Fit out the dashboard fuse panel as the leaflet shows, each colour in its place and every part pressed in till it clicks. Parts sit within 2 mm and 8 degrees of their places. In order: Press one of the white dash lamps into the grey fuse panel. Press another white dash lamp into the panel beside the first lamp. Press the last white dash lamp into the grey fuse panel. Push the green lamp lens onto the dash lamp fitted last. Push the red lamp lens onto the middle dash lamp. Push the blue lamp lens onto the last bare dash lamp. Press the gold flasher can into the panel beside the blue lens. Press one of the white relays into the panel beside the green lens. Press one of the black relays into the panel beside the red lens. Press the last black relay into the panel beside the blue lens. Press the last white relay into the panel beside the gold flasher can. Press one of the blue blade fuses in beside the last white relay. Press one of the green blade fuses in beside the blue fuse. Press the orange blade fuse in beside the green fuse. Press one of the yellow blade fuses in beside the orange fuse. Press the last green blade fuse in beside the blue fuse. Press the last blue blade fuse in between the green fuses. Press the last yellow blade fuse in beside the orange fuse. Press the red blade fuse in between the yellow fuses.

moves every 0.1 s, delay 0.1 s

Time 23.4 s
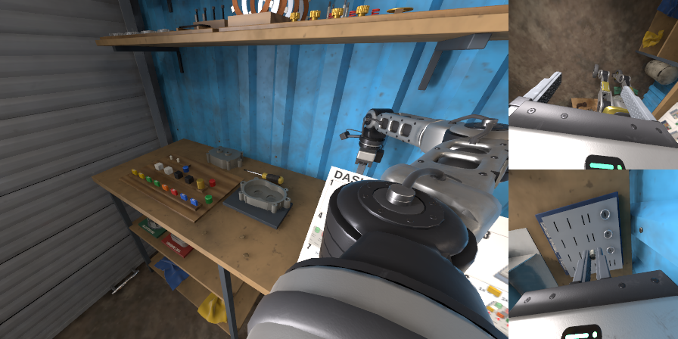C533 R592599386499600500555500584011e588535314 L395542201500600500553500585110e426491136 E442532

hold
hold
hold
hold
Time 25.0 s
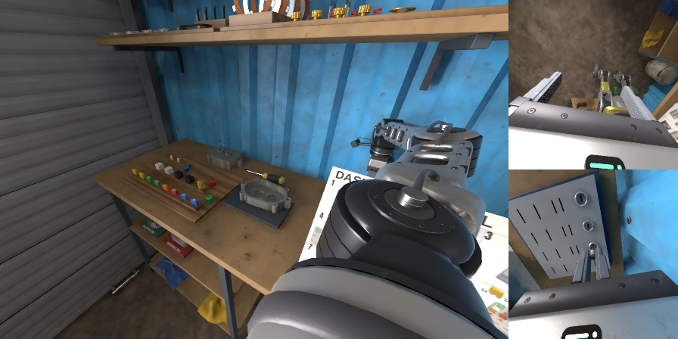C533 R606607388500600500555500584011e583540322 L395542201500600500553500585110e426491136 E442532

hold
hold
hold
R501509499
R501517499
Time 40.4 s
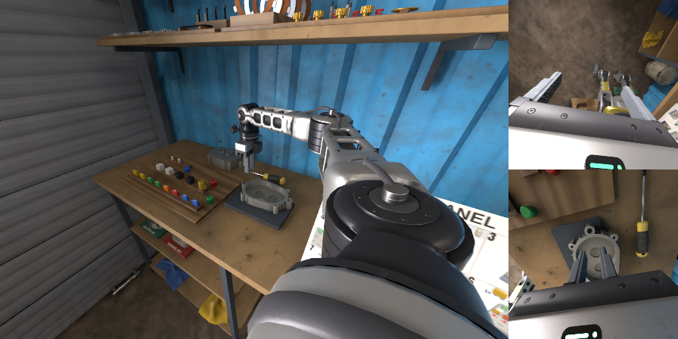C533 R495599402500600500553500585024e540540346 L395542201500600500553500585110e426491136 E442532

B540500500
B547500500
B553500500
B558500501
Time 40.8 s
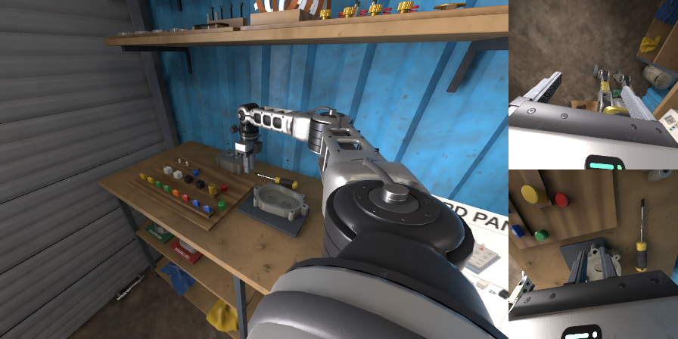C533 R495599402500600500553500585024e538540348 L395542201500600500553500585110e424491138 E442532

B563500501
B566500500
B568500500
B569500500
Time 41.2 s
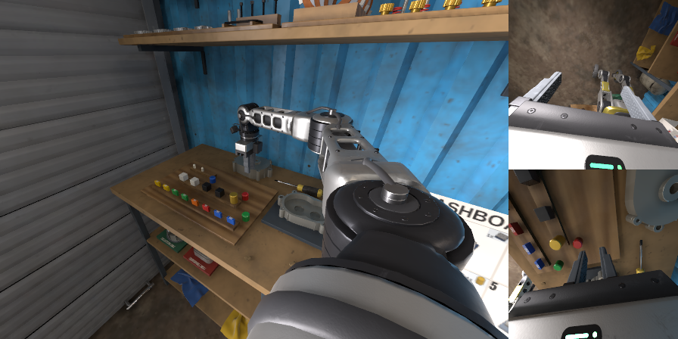C533 R495599402500600500553500585024e541540346 L395542201500600500553500585110e426491136 E442532

B569500500
B567500500
B564500501
B559500501
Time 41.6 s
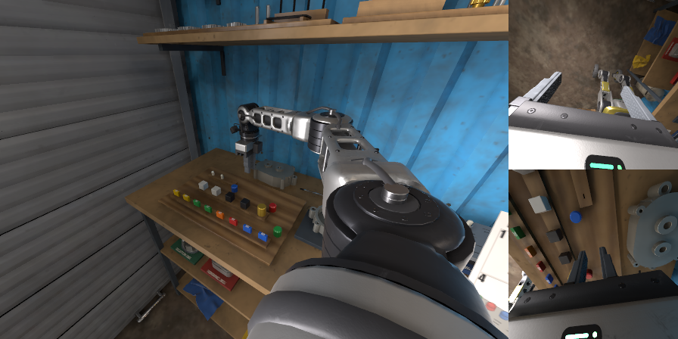C533 R495599402500600499553500585024e541540346 L395542201500600500553500585110e427491136 E442532

B554500500
B548500500
B541500500
B533500500
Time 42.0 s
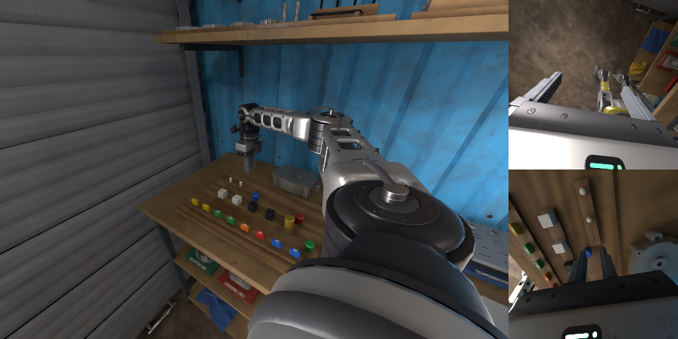C533 R495599402500600499553500585024e541540346 L395542201500600500553500585110e427491136 E442532

B525500500
B516500500
hold
hold
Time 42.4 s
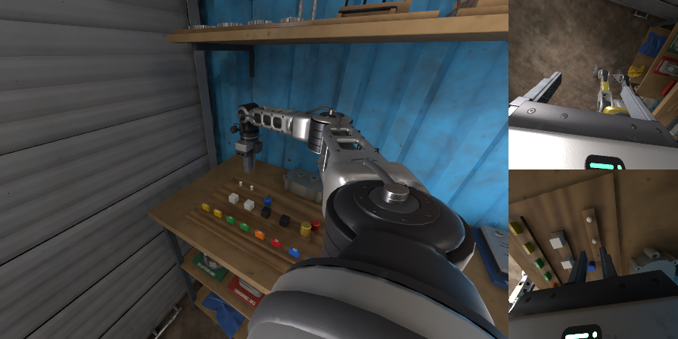C533 R496599402500600499553500585024e541540346 L395542201500600500553500585110e427491136 E442532

hold
hold
hold
hold
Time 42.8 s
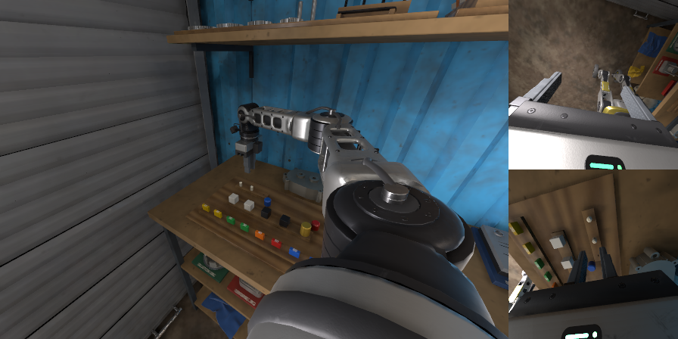C533 R495599402500600500553500585024e541540346 L395542201500600500553500585110e426491136 E442532

hold
R502506499
R503513498
R504524498
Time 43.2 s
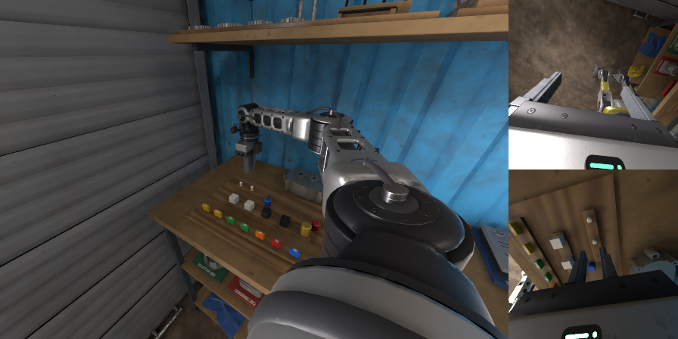C533 R496601401500600500553500585024e542540346 L395542201500600500553500585110e426491136 E442532

R504532498
R503529499
R501520500
R500511500
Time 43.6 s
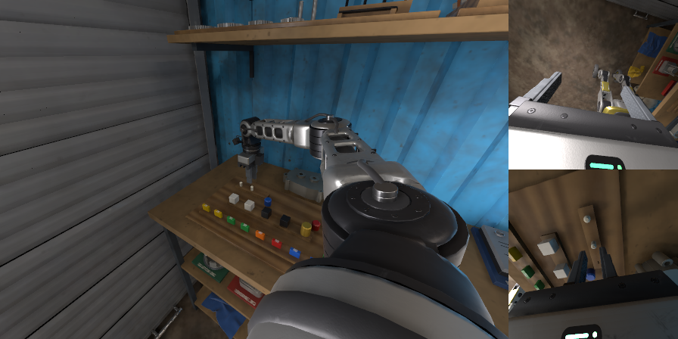C533 R497612401500600499553501585024e541543346 L395542201500600500553500585110e426491136 E442532

R500505500
R500502500
hold
hold
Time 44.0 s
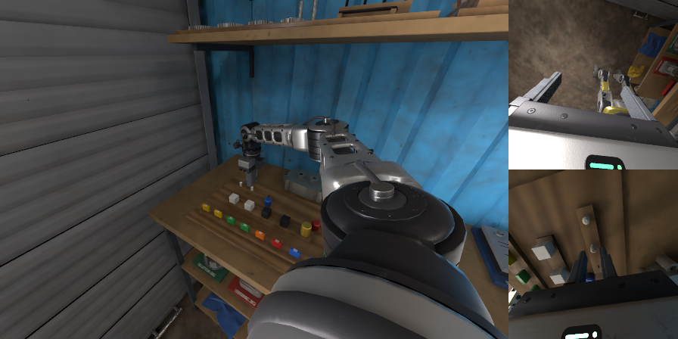C533 R497615401500600499553501585024e541544346 L395542201500600500553500585110e426491136 E442532

hold
R500505500
R500510500
R500513500
R500512500
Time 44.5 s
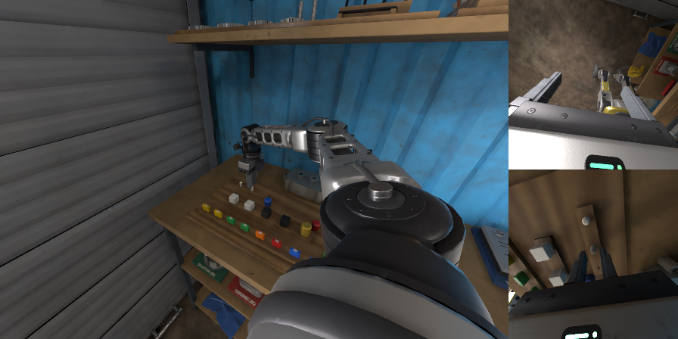C533 R497617401500600499553500585024e540545346 L395542201500600500553500585110e426491136 E442532

R500508500
hold
hold
R500500500500500500476
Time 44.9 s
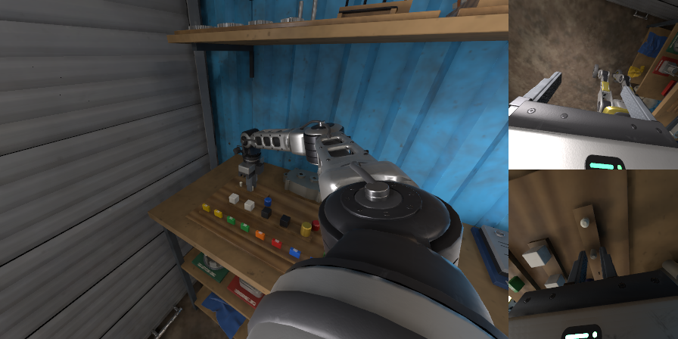C533 R497620401500600499553501585024e539546346 L395542201500600500553500585110e426491136 E442532

hold
hold
hold
R500499500
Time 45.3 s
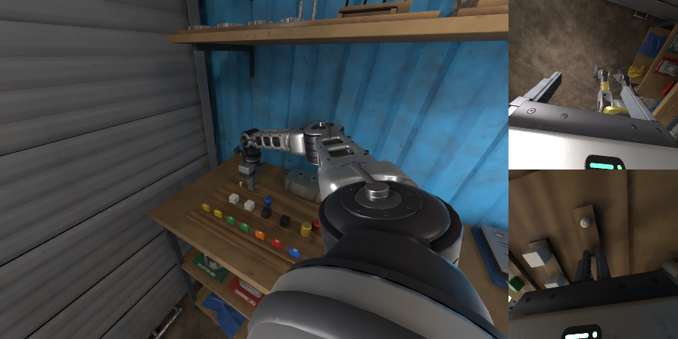C533 R497620401500600499553501585011e539546346 L395542201500600500553500585110e426491136 E442532

R500493500
R502486500
R513479498
R525475496
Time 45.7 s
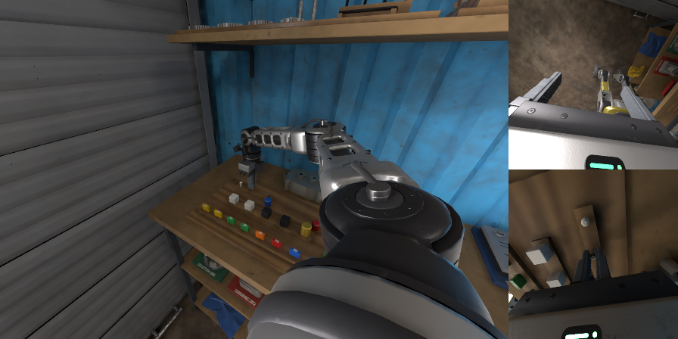C533 R498616401500600499553500585011e543544345 L395542201500600500553500585110e427491136 E442532

R538477494
R547481493
R552485492
R553488492
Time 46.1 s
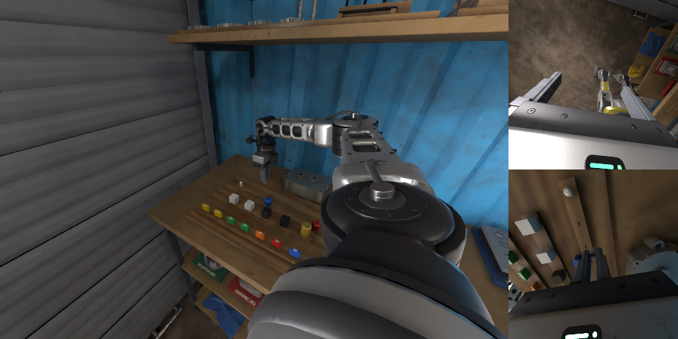C533 R516607398500600500553500585011e560538340 L395542201500600500553500585110e426491136 E442532

R553491492500501500500
R553492492
R554493492e529493479
R554493492
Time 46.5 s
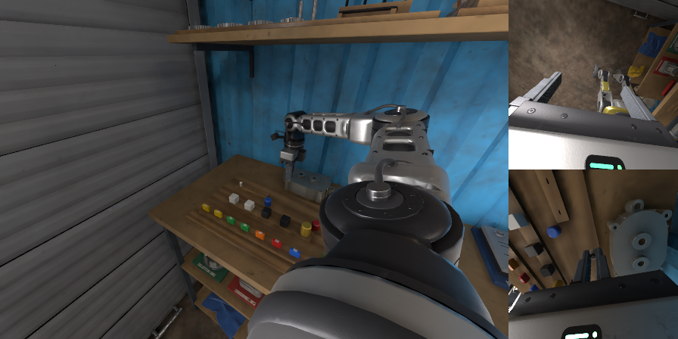C533 R539603394500600500554500584011e574534330 L395542201500600500553500585110e426491136 E442532

R554494492
R554495491
R554496492
R552496492e514498485
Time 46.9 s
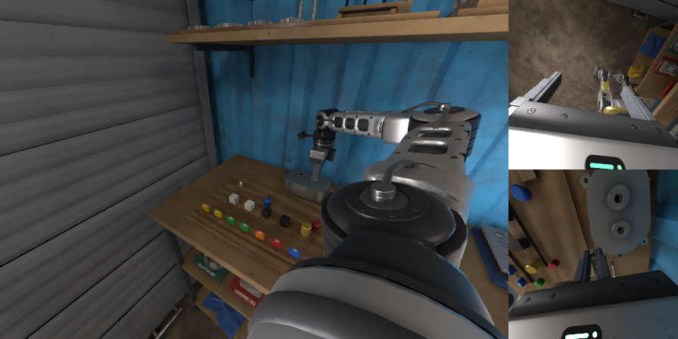C533 R560600391500600500554500584011e581531323 L395542201500600500553500585110e426491136 E442532

R542497494e511501486
R531498495
R522499497
R515499498
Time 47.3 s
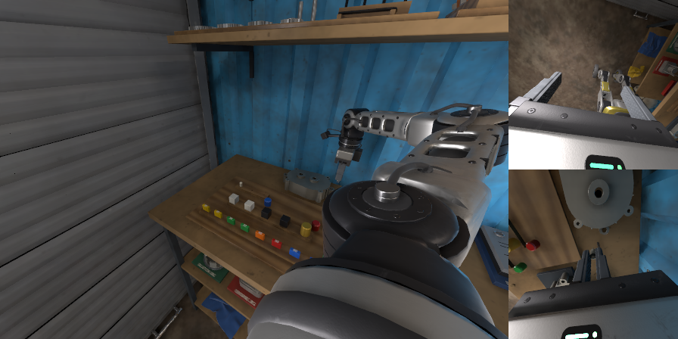C533 R580599388500600500554500584011e586531317 L395543201500600500553500585110e426491136 E442532

R507500499
R502500499
R500500500
hold
B499500500
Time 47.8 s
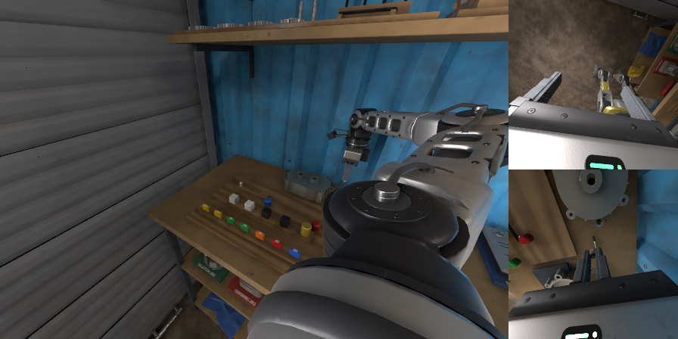C533 R583599387500600500554500584011e586531317 L395543201500600500553500585110e426491136 E442532

B495500500
B487500500
B477500500
B467500500
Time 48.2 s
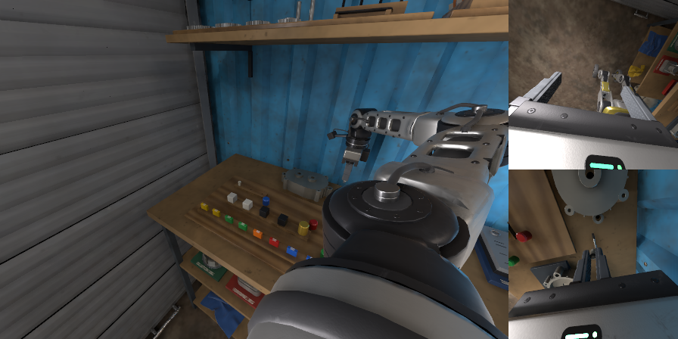C533 R583599387500600500554500584011e586531317 L395543201500600500553500585110e426491136 E442532

B459500501
B451500501
B445500500
B440500500
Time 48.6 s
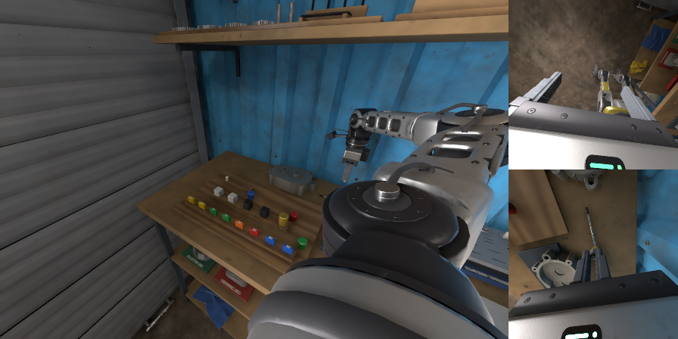C533 R583599387500600500554500584011e587531316 L395543201500600500553500585110e427491136 E442532

B436500501
B433500501
B432500501
B432500500
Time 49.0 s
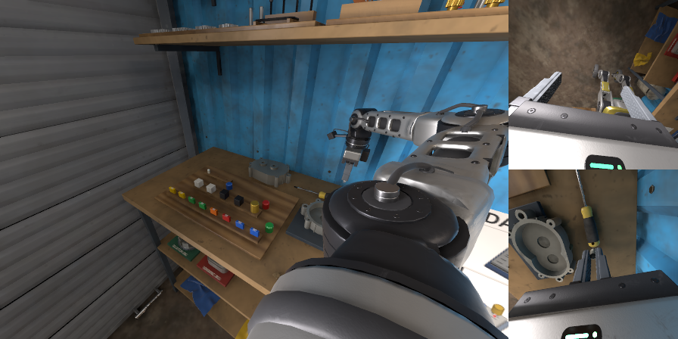C533 R583599387500600500554500584011e583531319 L395543201500600500553500585110e423491138 E442532

B434500500
B437500501
B441500501
B446500500
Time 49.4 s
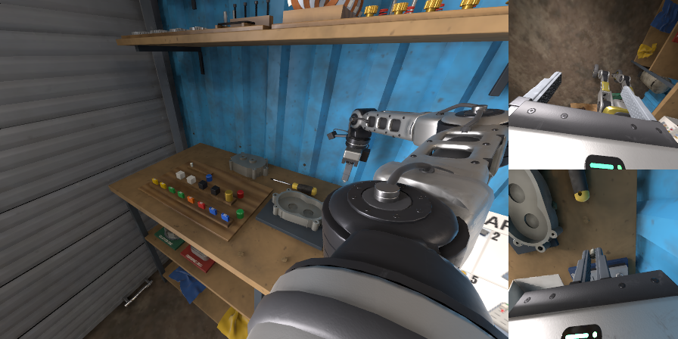C533 R582599387500600500554500584011e586531317 L395543201500600500553500585110e426491136 E442532

B452500500
B460500501
B468500501
B477500500
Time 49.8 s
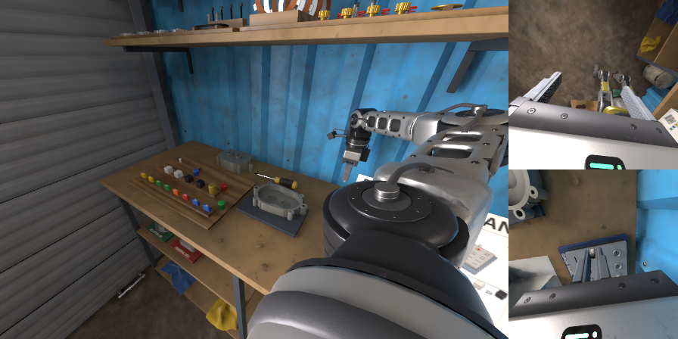C533 R582599387500600500554500584011e585531318 L395542201500600500553500585110e425491137 E442532

B486500500
hold
hold
R505501501 B500500500
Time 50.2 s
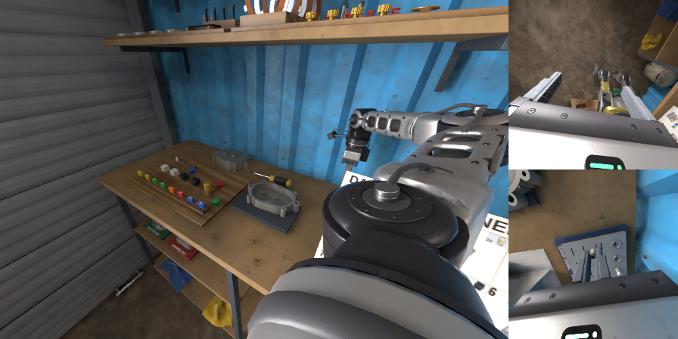C533 R582599387500600500554500584011e586531317 L395543201500600500553500585110e426491136 E442532

R514503501
R527505502500501500500
R535507503
R538511504
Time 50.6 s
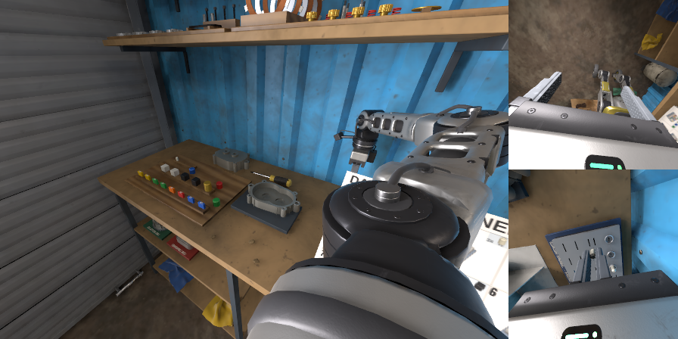C533 R591601388500600499555501584011e586531317 L395543201500600500553500585110e426491136 E442532

R537514504
R526515503
R512514501
R503509500
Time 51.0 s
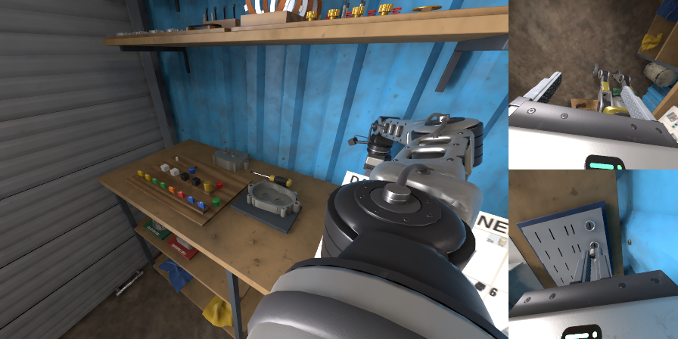C533 R604607389500600500555501584011e582536322 L395543201500600500553500585110e426491136 E442532

R500505500
hold
hold
hold
R501506500500501500500
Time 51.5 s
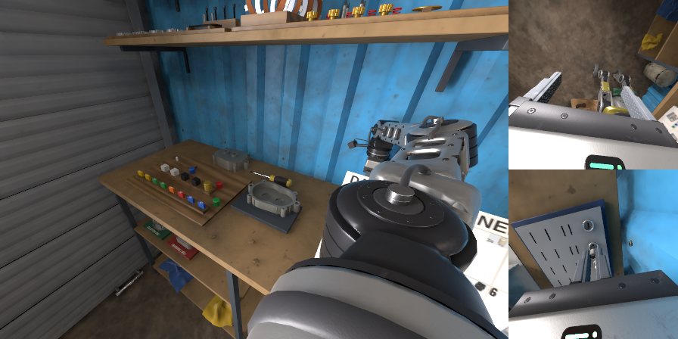C533 R604609389500600500555500584011e582537323 L395543201500600500553500585110e426491136 E442532

R501512500
R500512500
R500509500
R500508500
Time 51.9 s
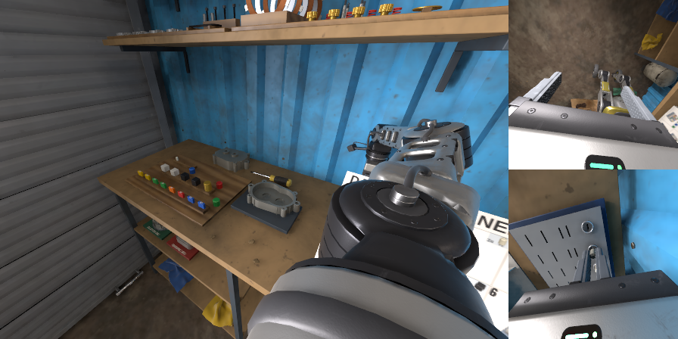C533 R604613389500600500555500583011e581539324 L395543201500600500553500585110e426491136 E442532

R500510501
R500510501
R500509500
R500509501
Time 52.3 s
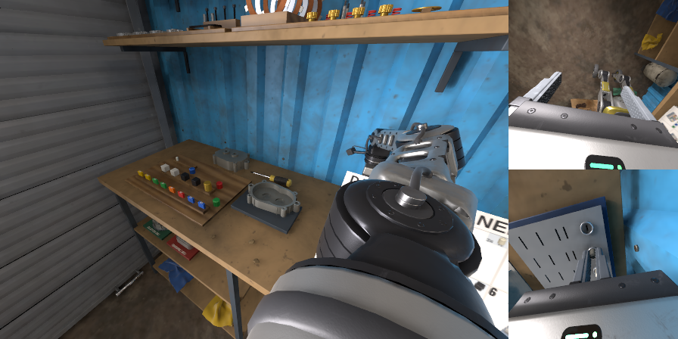C533 R605616389500600500555500583011e580540325 L395543201500600500553500585110e427491136 E442532

hold
R500504500
R499499500
R499498500
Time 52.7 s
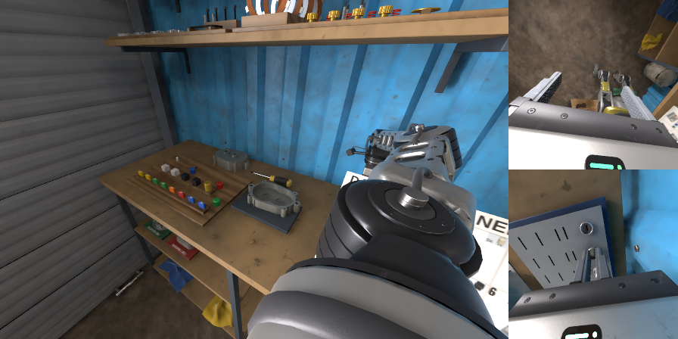C533 R605616389500600500555500583011e580540325 L395543201500600500553500585110e426491136 E442532

hold
hold
hold
R500500500
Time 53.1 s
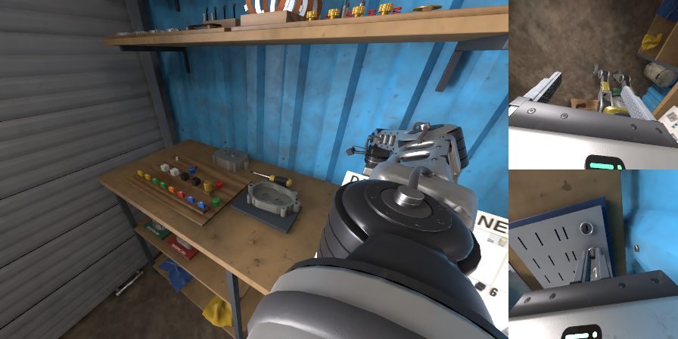C533 R604616389500600500555500583011e580540324 L395542201500600500553500585110e426491136 E442532

hold
hold
hold
R500500500500500500510
R500500500500500500508
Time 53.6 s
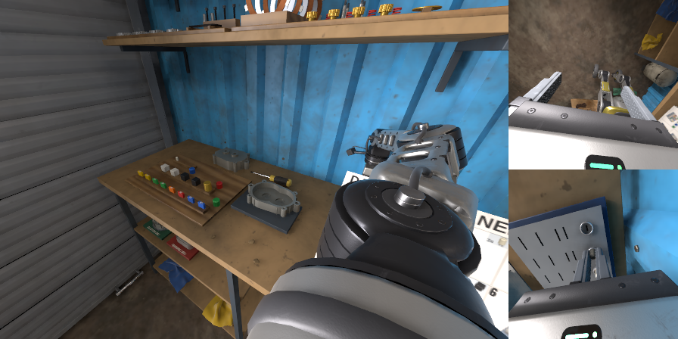C533 R604616389500600500555500583015e580540325 L395543201500600500553500585110e426491136 E442532

hold
hold
R500499500
R500494500
R499487500
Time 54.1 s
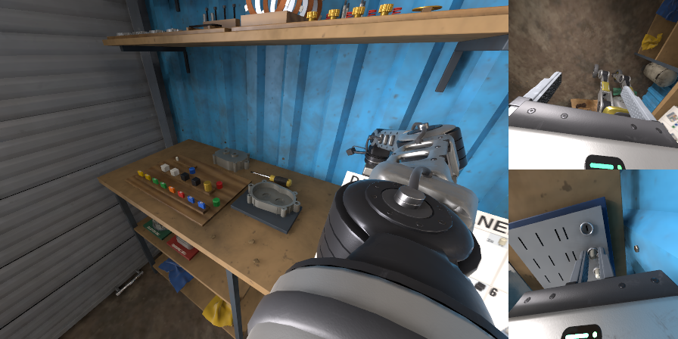C533 R604616389500600500555500583019e580540325 L395543201500600500553500585110e426491136 E442532

R489482498
R476478497500500500505
R462479497
R452484498
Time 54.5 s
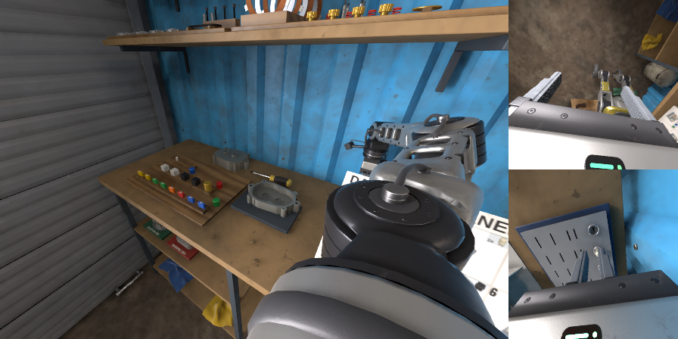C533 R597607388500600500555500583024e584532319 L395543201500600500553500585110e426491136 E442532

R447489501e501493498
R447492504500499501500e497500504
R446493507
R446494507
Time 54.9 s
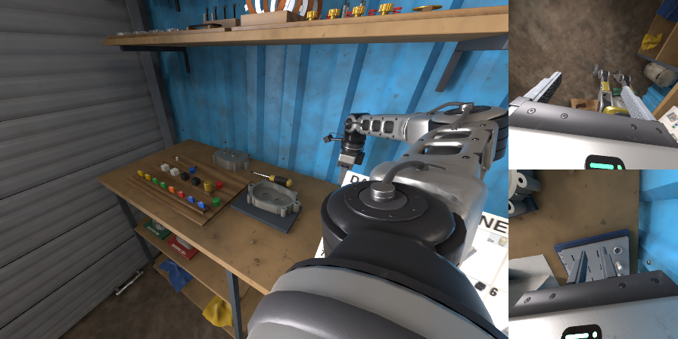C533 R577602389500600500555500584024e584530319 L395542201500600500553500585110e426491136 E442532

R445496508
R446497508
R446497508
R446497508
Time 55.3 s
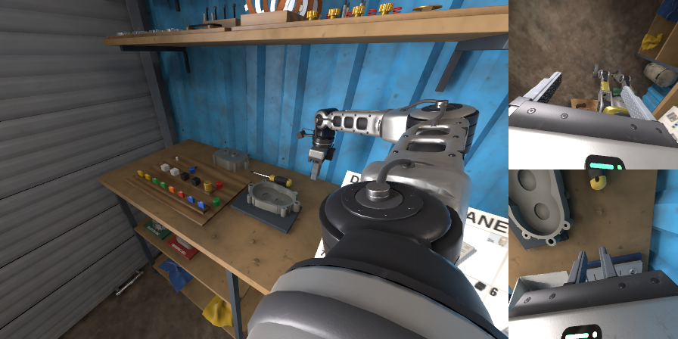C533 R551600393500600500555500584024e576532328 L395542201500600500553500585110e426491136 E442532

R446498508500499500500
R446499508
R446499508
R447499509
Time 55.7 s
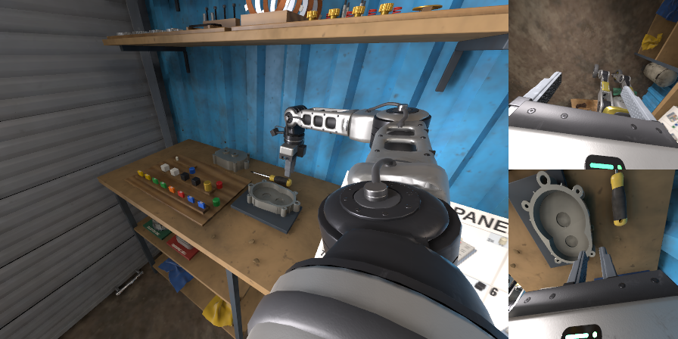C533 R530599396500600500554500584024e567535335 L395542201500600500553500585110e426491136 E442532

R447499509
R447499509500499500500e458508518
R455500508
R466500507
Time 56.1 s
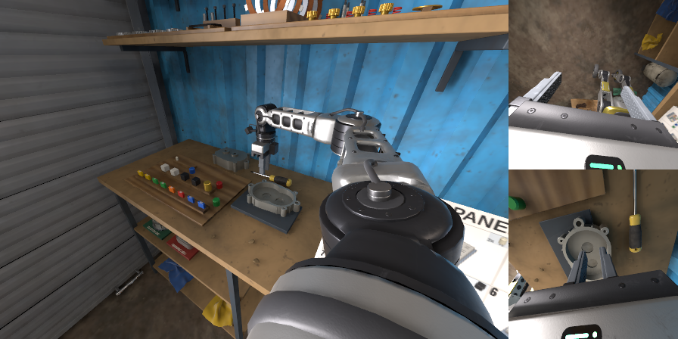C533 R506599400500600499553501584024e551540343 L395542201500600500553500585110e426491136 E442532

R477500504
R484500503
R492500502
hold
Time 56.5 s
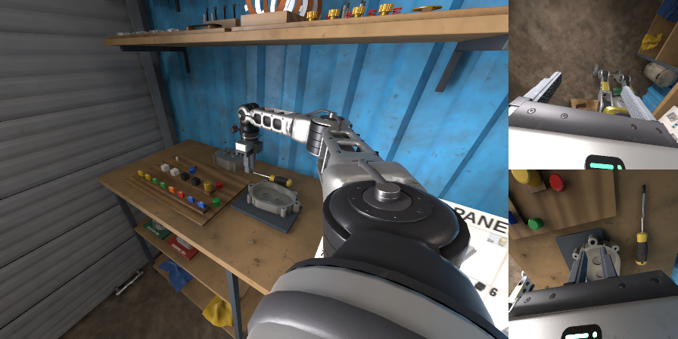C533 R494599402500600500553500585024e539542346 L395543201500600500553500585110e426491136 E442532

R500500500
hold
hold
B503500500
B510500500
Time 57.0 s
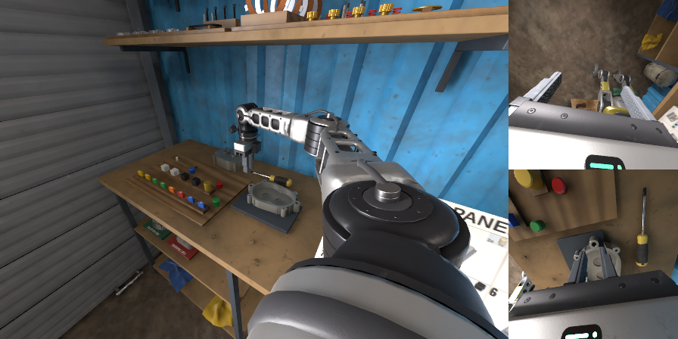C533 R494599402500600500553500585024e539542346 L395543201500600500553500585110e426491136 E442532

B520500500
B529500499
B537500499
B544500499
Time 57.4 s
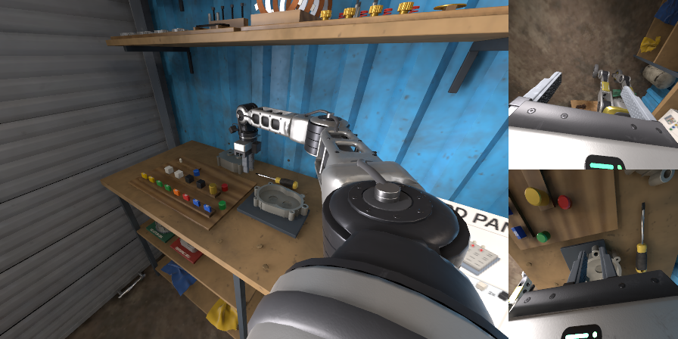C533 R494599402500600500553500585024e541542345 L395543201500600500553500585110e428491135 E442532

B550500500
B556500499
B561500499
B565500499
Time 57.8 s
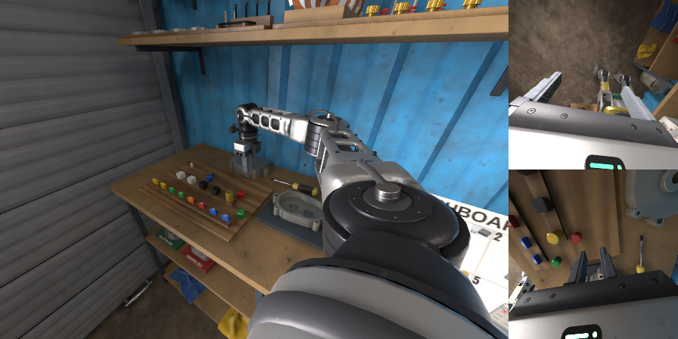C533 R494599402500600500553500585024e539542346 L395542201500600500553500585110e426491136 E442532

B567500499
B569500499
B569500499
B569500499
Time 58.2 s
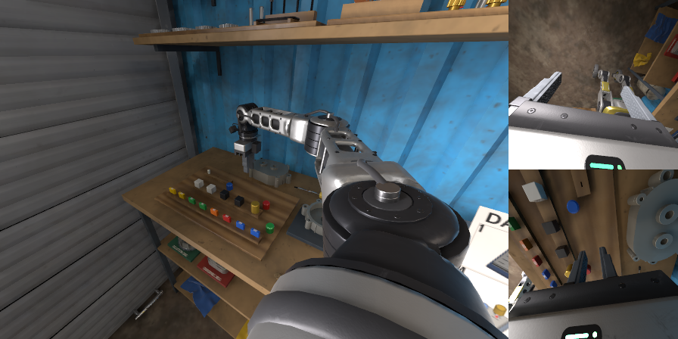C533 R494599402500600500553500585024e543542344 L395543201500600500553500585110e430491134 E442532

B567500499
B564500499
B559500499
B554500499
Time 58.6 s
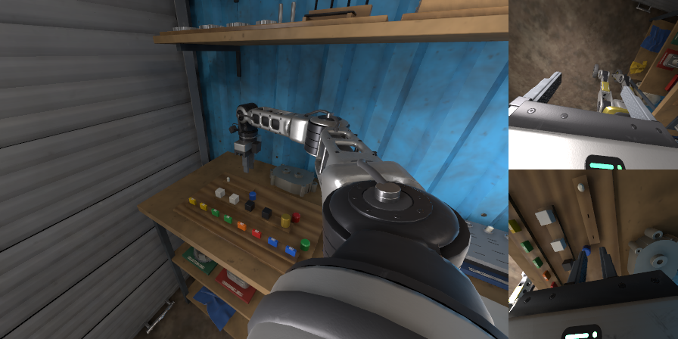C533 R494599402500600500553500585024e542542344 L395543201500600500553500585110e429491134 E442532

B549500499
B542500499
B534500500
B526500500
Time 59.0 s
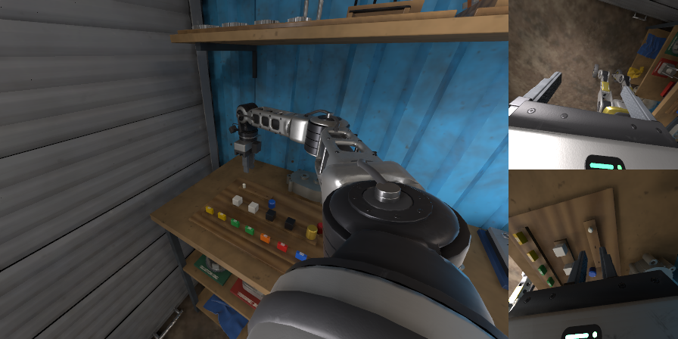C533 R494599402500600500553500585024e540541346 L395543201500600500553500585110e427491136 E442532

B518500500
B509500500
hold
hold
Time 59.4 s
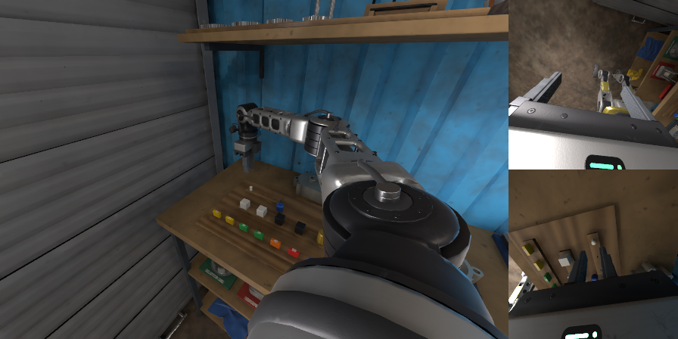C533 R494599402500600500553500585024e540542346 L395543201500600500553500585110e427491136 E442532

hold
hold
R500501500
R501506499
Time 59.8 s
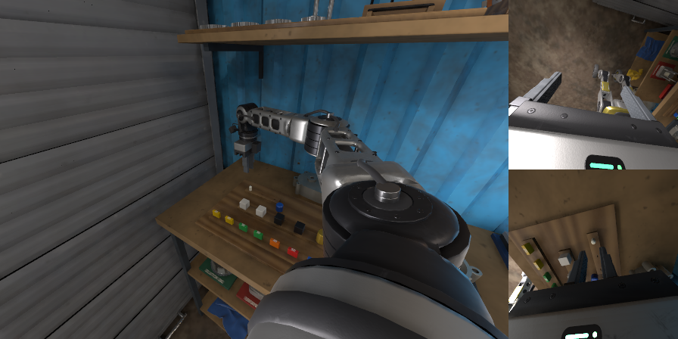C533 R494599402500600500553500585024e540542346 L395543201500600500553500585110e426491136 E442532

R502513498
R503524497
R503532497
R501529498
